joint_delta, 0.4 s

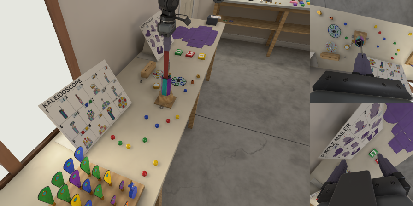R joints 9 10 -20 108 17 -107 38, 479 -204 371, 16 -10 -98, -56 -83 -1, 94. L joints 75 92 -109 129 -63 -20 122, 246 417 358, 0 0 -100, 1 100 0, 2. Torso joints 745. Base. Camera -36 1244 778, 29 -68 -67, -92 -38 -1

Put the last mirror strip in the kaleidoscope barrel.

L490490493489518494494498 B500500500
